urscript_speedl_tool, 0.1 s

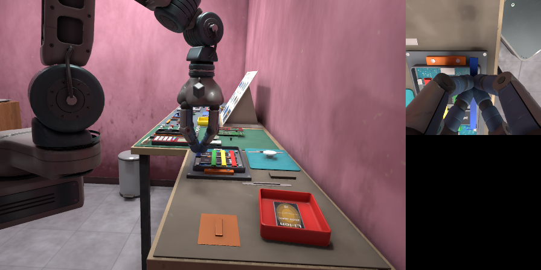R -4 166 650, 0 100 0, -68 0 74, 2, tips 0 -10 160, 11 0 159, 0 11 159, -11 0 159. Base. Camera 240, 1 21 98, 100 -3 0

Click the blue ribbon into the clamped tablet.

speedl(in_tool([-0.146, 0.110, 0.034, 0.00, 0.00, 0.00]), a=5)
rq_move(255)
set_thumb([0.000, 0.000, 0.000])
set_index([0.000, 0.000, 0.000])
set_middle([0.000, 0.000, 0.000])
set_ring([0.000, 0.000, 0.000])
set_base([0.000, 0.000, 0.00])
